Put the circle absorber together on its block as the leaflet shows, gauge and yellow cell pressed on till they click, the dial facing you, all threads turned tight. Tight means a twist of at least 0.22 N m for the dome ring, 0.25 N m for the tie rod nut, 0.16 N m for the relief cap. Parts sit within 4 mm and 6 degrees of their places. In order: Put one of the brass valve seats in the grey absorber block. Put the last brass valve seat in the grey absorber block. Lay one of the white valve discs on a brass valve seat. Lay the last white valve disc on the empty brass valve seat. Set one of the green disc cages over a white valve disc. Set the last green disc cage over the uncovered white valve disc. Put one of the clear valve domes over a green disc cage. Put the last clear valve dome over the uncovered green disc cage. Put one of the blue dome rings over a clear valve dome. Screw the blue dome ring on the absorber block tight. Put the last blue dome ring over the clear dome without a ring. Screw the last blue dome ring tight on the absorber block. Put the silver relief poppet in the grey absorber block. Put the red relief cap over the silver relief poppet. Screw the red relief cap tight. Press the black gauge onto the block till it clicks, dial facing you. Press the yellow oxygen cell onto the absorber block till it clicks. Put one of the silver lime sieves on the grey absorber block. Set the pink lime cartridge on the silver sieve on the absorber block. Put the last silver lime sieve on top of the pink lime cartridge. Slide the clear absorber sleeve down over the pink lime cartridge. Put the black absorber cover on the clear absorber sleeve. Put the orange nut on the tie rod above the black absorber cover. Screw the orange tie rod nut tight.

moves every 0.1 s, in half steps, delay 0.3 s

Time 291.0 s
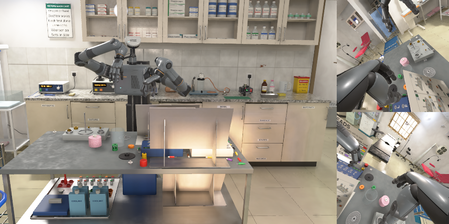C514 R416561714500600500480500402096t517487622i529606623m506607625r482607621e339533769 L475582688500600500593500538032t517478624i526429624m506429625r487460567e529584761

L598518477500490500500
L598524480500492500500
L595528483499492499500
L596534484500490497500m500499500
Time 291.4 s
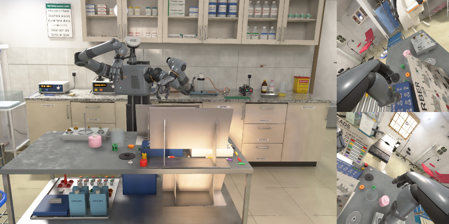C514 R416561714500600500480500402096t517487622i529606623m506607625r482607621e339533769 L498584682500600501590500544033t516478623i526428624m506428625r487460567e533582765

L595540489500490497500
L592546491499492499500
L588548493500492500500
L586554497501490499500
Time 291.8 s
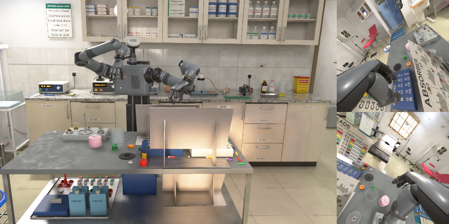C514 R416561714500600500480500402096t517487622i529606623m506607625r482607621e339533769 L519592679501600501587499550034t516478623i526428624m506428625r487460567e536582768

L583560500500490497500
L579564504499492499500
L575570508499492499500
L571574509499490499500
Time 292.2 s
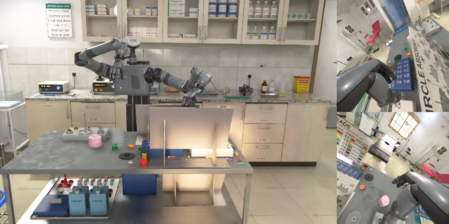C514 R416561714500600500480500402096t517487622i529606623m506607625r482607621e339533769 L538604678501600501583499556034t516478623i526428624m506428625r487460567e537583770

L562578512500490500500
L558584516501490499500
L551584520500492497500
L545586523499492499500t500501500i500499500
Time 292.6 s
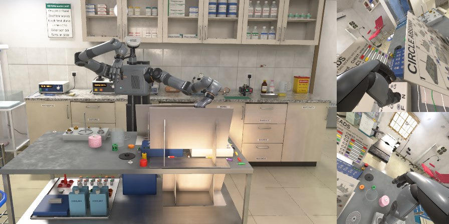C514 R416561714500600500480500402096t517487622i529606623m506607625r482607621e339533769 L553618680500600500580500561034t516478623i526428624m506428625r487460567e537584771

L539588526499492499500
L532584527499492499500
L521566521501494499500
L511544514501496499500
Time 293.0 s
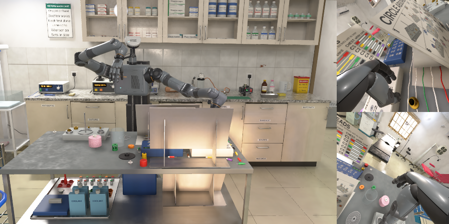C514 R416561714500600500480500402096t517487622i529606623m506607625r482607621e339533769 L564637685500600500576499566035t516479623i526428624m506428625r487460567e536588772

L504520507
hold
hold
L500500500
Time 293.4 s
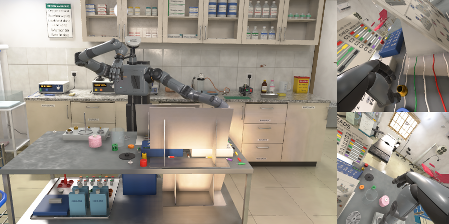C514 R416561714500600500480500402096t517487622i529606623m506607625r482607621e339533769 L568650689501600501573499568035t516479623i526427624m506428625r487460567e535592773

hold
hold
L500514500
L497528500
L497532500
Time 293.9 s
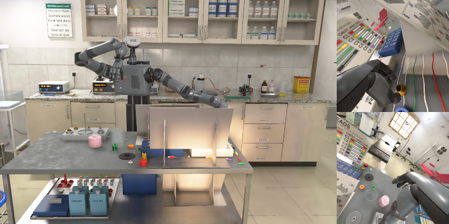C514 R416561714500600500480500402096t517487622i529606623m506607625r482607621e339533769 L568650689501600501573499568035t516479623i526427624m506428625r487460567e535593773

L500526500
L500516500
hold
hold
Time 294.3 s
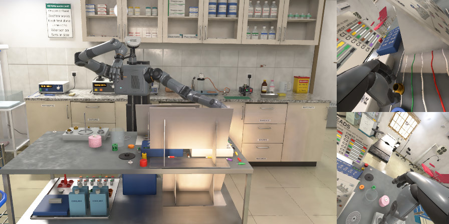C514 R416561714500600500480500402096t517487622i529606623m506607625r482607621e339533769 L568656689501600501573499568035t516479623i526427624m506428625r487460567e533593771

Lt500497500i500502500m500503500
Lt500495500i500504500m500505500
Li500504500m500505500
Lt500496500i500504500m500505500
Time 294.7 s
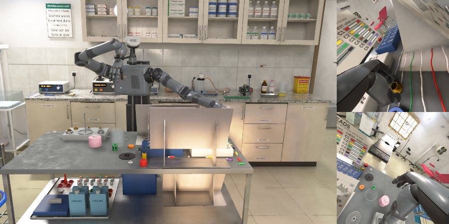C514 R416561714500600500480500402096t517487622i529606623m506607625r482607621e339533769 L568657689501600501573499568034t516479623i526427624m506428625r487460567e533593770

Lt500496500i500504500m500505500
Lt500496500i500504500m500505500
Lt500496500i500504500m500505500
Lt500496500i500504500m500505500
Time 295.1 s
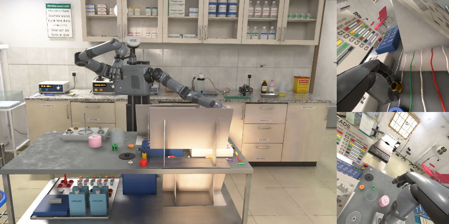C514 R416561714500600500480500402096t517487622i529606623m506607625r482607621e339533769 L568657689501600501573499568023t516473623i525433624m506435625r487460567e533593770

Lt500501500i500499500m500505500
Lt501497499i500501499m500501499
Lt501491498i500503499m500502498r500500498
Lt501489497i500504499m500502498r500500497
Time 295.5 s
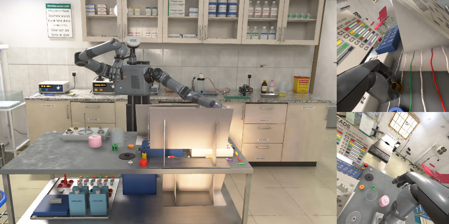C514 R416561714500600500480500402096t517487622i529606623m506607625r482607621e339533769 L568657689501600501573499568017t516471624i525435625m506439625r487460567e533593770

Lt500493498
Lt500493498i500505499m500504499r500500497
Lr500500497
Lt501492498
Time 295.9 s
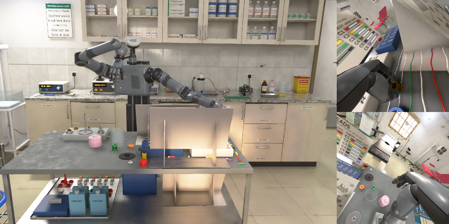C514 R416561714500600500480500402096t517487622i529606623m506607625r482607621e339533769 L568657689501600501573499568015t517469623i525435624m506439624r487460564e533593770

Lm500504498r500500497
R494502503500502500500 L500496500t501491498
R470512510500508500500 L500482497i500505499r500499497
R440522519500514500500 L496462493500504500500
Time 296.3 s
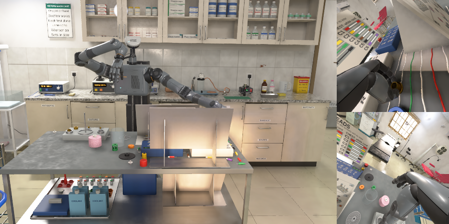C514 R416561714500600500480500402096t517487622i529606623m506607625r482607621e339533769 L568657689501600501573499568015t517469623i525436624m506440625r487460561e533593770

R418528527500520500500 L485440484500508500500t501490497r500499498
R408532531500524500500 L475420474500512500500i500506498m500505498r500499498
R405536531501524499500 L466412471500514500500t501488497i499507498
R405536531503526500500 L457412470500516500500t501489497r500499499
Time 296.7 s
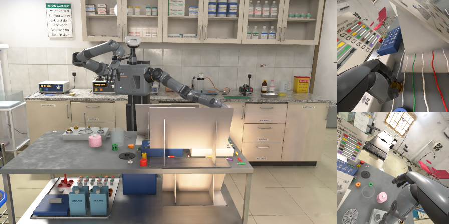C514 R405566718500600499470499405096t517487622i529606623m506607625r482607621e330535774 L567650687501600501575499566015t517469623i525436625m506440624r487459558e534591770

R406534533501526501500 L451416472500518500500e502472487
R408534531501524501500 L442420475499516501500e502478487
R408534531501524501500 L432424479500516503500e496488490
R408536531501524501500 L425430481501516501500
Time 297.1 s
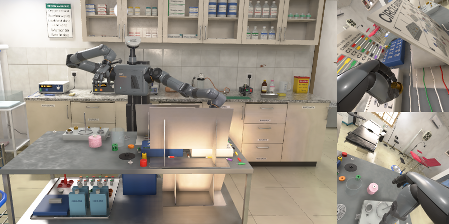C514 R384574725501600500452500412096t517487622i529606623m506607625r482607621e316538787 L558631681502600501582498557014t517469623i525436624m506440624r486457556e534586767

R405536531501524501500 L421436482500516500500
R406534530501524501500 L417442486500516500500
R408534531500526500500 L412448490501516501500
R408534531500526500500 L408454492500518503500
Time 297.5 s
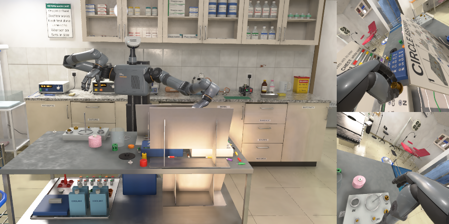C514 R363582732500600500437500422096t517487622i529606623m506607625r482607621e306541803 L542615676501600500589499546014t517469623i525436624m506440624r486457556e532584764

R405536531501524501500 L404460496499518501500
R405536531501524501500 L402464497500516500500
R408536531500526500500 L402470500501516501500
R408534531500526500500 L401474502501516501500
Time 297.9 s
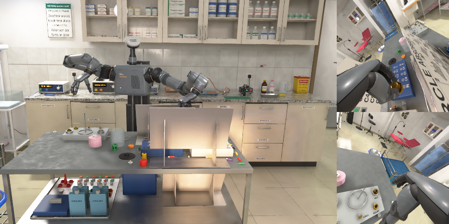C514 R342590739500600500423500436096t517487622i529606623m506607625r482607621e301541821 L521605674501600500594499534014t517469623i525436624m506440624r486457556e529584761

R406534530501524501500 L398478504499516501500
R406536530501524501500 L398482507499516501500
R406536530500526500500 L398488507501516501500
R405534531500526500500 L397492509501516501500
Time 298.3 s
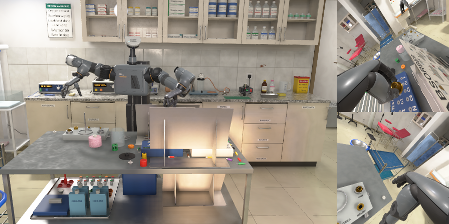C514 R321598746500600501412501452096t517487622i529606623m506607625r482607621e302539836 L499599674501600500597499522014t517469623i525436624m506440624r486457556e524586757

R408534531500524500500 L399494511500516500500
R412534530499524501500 L399498514500516500500
R428528526500520503500 L398502516499516501500e468504481
R446520519501514501500 L399504517499514501500
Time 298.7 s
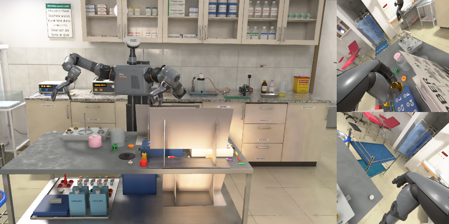C514 R300606752501600501405501469096t517487622i529606623m506607625r482607621e304537845 L476598676502600501599498510014t517469623i525436624m506440624r486457556e517588752

R472510508 L401508518501516501500
R491502503500502500500 L401512518501516501500
R500498500 L401516521499516501500
L401520524499516501500
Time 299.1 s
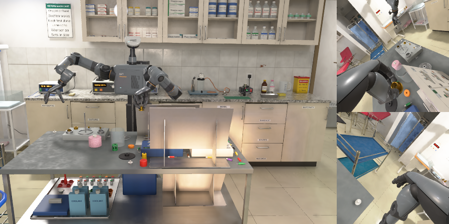C514 R288610757500600501402501480096t517487622i529606623m506607625r482607621e305537847 L454599679502600501600498498014t517469623i525436624m506440624r486457556e509589748

L403522527500516500500
L405526528500516500500
L408530528499516501500
L410534531500516503500
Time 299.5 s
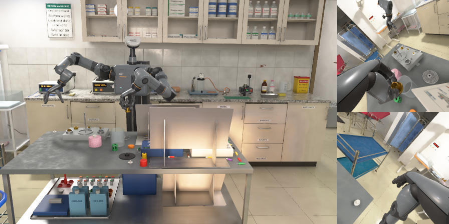C514 R288610757500600501402500480096t517487622i529606623m506607625r482607621e305537847 L434603683502600501599498487014t517469623i525436624m506440624r486457556e501591745

L412540536501516501500
L416544537500516500500
L419548540499518501500
L423552541499518501500
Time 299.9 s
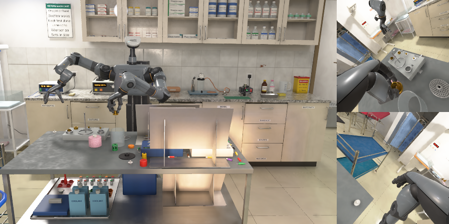C514 R288610756500600501402500480096t517487622i529606623m506607625r482607621e305537847 L411612691502600501596499474014t517469623i525436624m506440624r486457556e487594743

L432560544500516500500
L440564547500516500500
L451570550499518501500
L461570552499518501500
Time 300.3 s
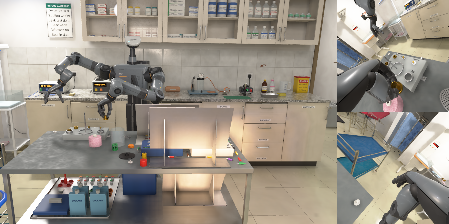C514 R288610756500600501402500480096t517487622i529606623m506607625r482607621e305537847 L394624699502600501592498461014t517469623i525436624m506440624r486457556e477598744

L474560542500514500500
L487542530501510501500
L496524515
hold
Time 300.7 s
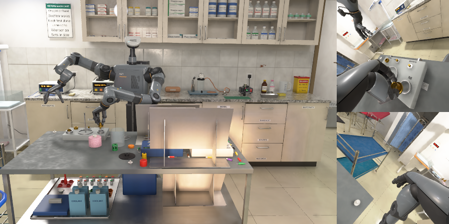C514 R288610757500600501402500480096t517487622i529606623m506607625r482607621e305537847 L385639709502600500586498450014t517469623i525436624m506440624r486457556e471603748

hold
hold
hold
L503508500
L504518501
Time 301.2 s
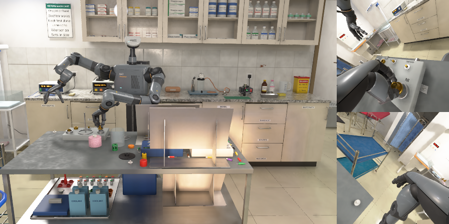C514 R288610756500600501402500480096t517487622i529606623m506607625r482607621e305537847 L385642711502600501585499448014t517469623i525436624m506440624r486457556e471605749

L504522501
L501518501
L500518500
L500518500
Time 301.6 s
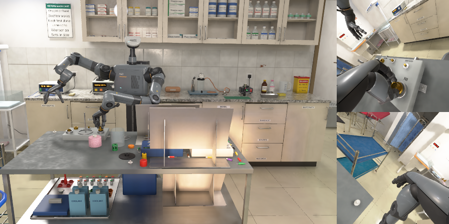C514 R288610756500600501402500480096t517487622i529606623m506607625r482607621e305537847 L385645712502600501585499448014t517469623i525436624m506440624r486457556e472606750

L500510500
hold
hold
Lt500495499i500504499m500502500
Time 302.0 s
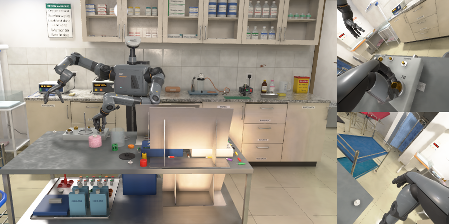C514 R288610757500600501402500480096t517487622i529606623m506607625r482607621e305537847 L385648712502600501585499448014t517469623i525436624m506440624r486457556e471607751

Lt501500500i500501500m500501500
Lt500501500i500499500m500499500
Lt500502500i500498500m500499499
Lt500502500i500498500m500498499
Lt500504500i500497500m500497500
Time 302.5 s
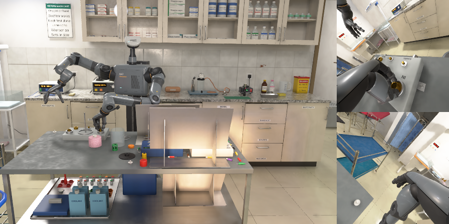C514 R288610757500600501402500480096t517487622i529606623m506607625r482607621e305537847 L385648712502600500585499448015t516469623i525435625m506439625r486457556e471607751

Lt500507500i501494500m500492500r500501504
Lt500508500i501493500r500501505
Lt500504500i501493500r500501505
Lr500501505
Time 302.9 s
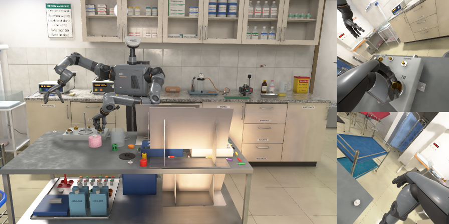C514 R288610757500600501402500480096t517487622i529606623m506607625r482607621e305537847 L385648712502600500585499448021t517472623i525433625m506436624r486457556e471607751

L500492500i500502500m500499501r500501505
L500474500i500504500r500501504
L507458507500496500500
L517450520500490500500r500500501
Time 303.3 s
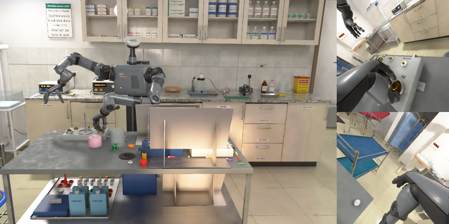C514 R288610756500600501402500480096t517487622i529606623m506607625r482607621e305537847 L385648712502600501585499448033t516477623i526426624m506430624r487459563e472607751

L531444532500484500500r500500501
L540438542500482500500
L546434547500482500500
L547434549500482500500
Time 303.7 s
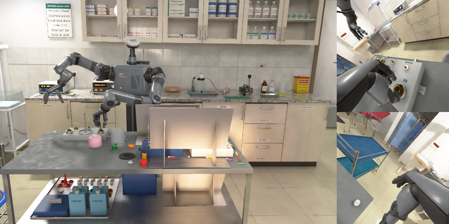C514 R288610756500600501402501480096t517487622i529606623m506607625r482607621e305537847 L387639714501600500588499452031t516477623i526430624m506430625r487460566e478608751

L547434549501482499500
L547434549501482499500
L542442543501484499500
L535452536501488499500
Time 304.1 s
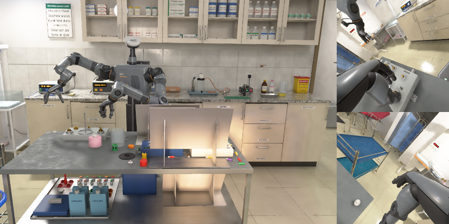C514 R288610757500600501402501480096t517487622i529606623m506607625r482607621e305537847 L397625725501600499594499465031t516477623i526430624m506430625r487460567e490611755

L522466523501492499500
L508488509
L501498501
hold
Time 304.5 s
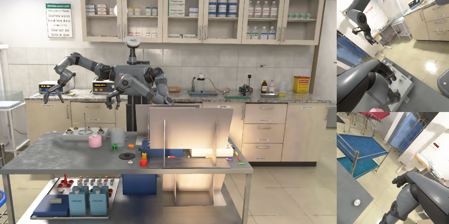C514 R288610757500600501402500480096t517487622i529606623m506607625r482607621e305537847 L405613733501600499597499475031t516477623i526430624m506430625r487460567e496611756

hold
R501496501 L500494500
R501482501e499488501 L500482500e501482499
R500466500e499470501 L500468500e503466500
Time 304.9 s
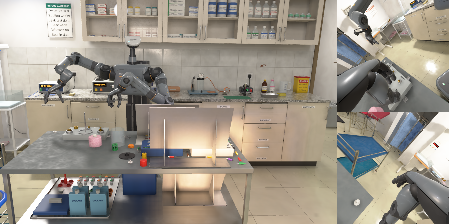C514 R288610756500600501402500480096t517487622i529606623m506607625r482607621e305537847 L406612735502600500597498477031t516477623i526430624m506430625r487460567e497611756

R500454500e500458500 L500456500e500458500
R501450501e501456501 L501448501e497456497
R500454500e501458501 L500452500e499456499
R500458500e500460500 L500460500e500458500
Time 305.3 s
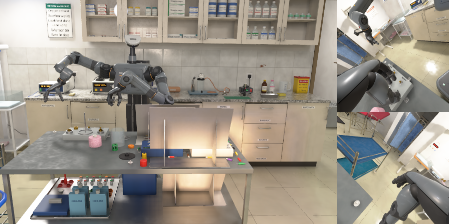C514 R288605756500600501402500480096t517487622i529606623m506607625r482607621e305531847 L406607735502600500597498477031t516477623i526430624m506430625r487460567e497604756

R500464500e499460499 L500466500e503462503
R500478500e499466496 L500478500e504470507
hold
hold
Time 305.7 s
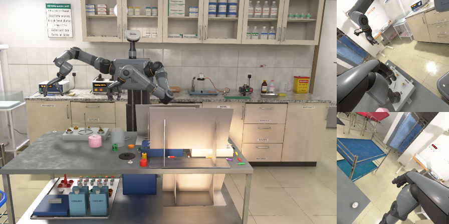C514 R288594757500600501402500480096t517487622i529606623m506607625r482607621e305522847 L406596735502600500597498477031t516477623i526430624m506430625r487460567e497595756

hold
hold
hold
B500500498
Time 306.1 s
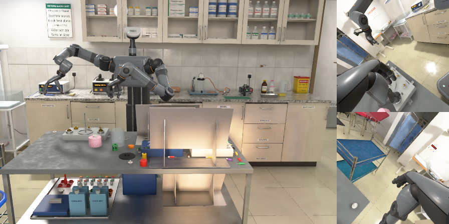C514 R288593757500600501402500480096t517487622i529606623m506607625r482607621e305520847 L406595735502600500597498477031t516477623i526430624m506430625r487460567e497593756

B499500490
B497500478
R499500504 B496500465
L497498506 B495500455
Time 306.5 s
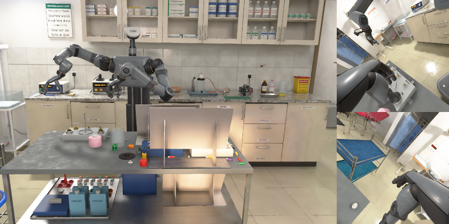C514 R288593757500600501402500480096t517487622i529606623m506607625r482607621e305520847 L406595735502600500597498477031t516477623i526430624m506430625r487460567e497593756

R497500506 B493500446
L497498503 B492500439
R500498503 B492501432
B492501427
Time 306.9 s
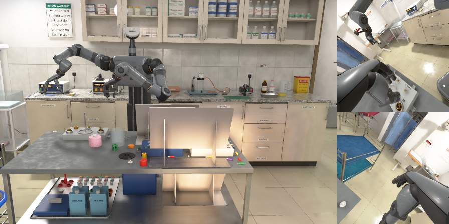C514 R280593775500600501400500492096t517487622i529606623m506607625r482607621e307520866 L395595740502600500594498466031t516477623i526430624m506430625r487460567e485593750

B491501424
R500500503 B490501423
B490501423
B491501426
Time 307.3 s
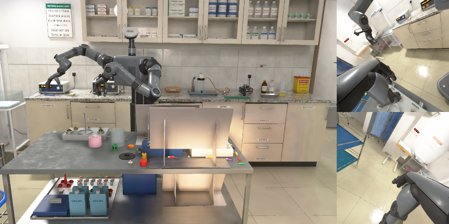C514 R270593812501600501401500513096t517487622i529606623m506607625r482607621e317520896 L375595753502600499584498446031t516477623i526430624m506430625r487460567e465593743

B492501431
B492501437
B493501445
R500500497 B495500454
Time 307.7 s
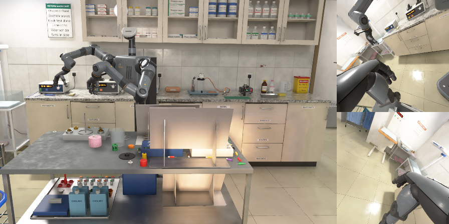C514 R270593854501600501406501535096t517487622i529606623m506607625r482607621e334520924 L357594772502600499570498428031t516477623i526430624m506430625r487460567e443593742

B496500464
R500500494 B497500474
L501500496 B498500486
R500498494
